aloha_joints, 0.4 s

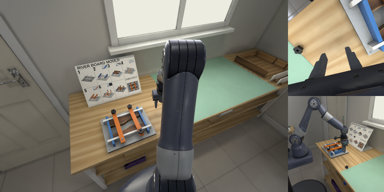R joints 27 39 90 1 51 -10, 461 -203 896, 1 1 -100, 31 95 1, 45. Torso joints 496. Base. Camera 15 118 1524, 64 -30 -71, -42 -91 0
[0.475, 0.680, 1.566, 0.016, 0.895, -0.166, 0.41, 0.496, 0.000, 0.000, 0.000]

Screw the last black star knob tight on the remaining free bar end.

[0.691, 0.723, 1.494, 0.005, 0.920, -1.209, 0.41, 0.496, 0.000, 0.000, 0.000]
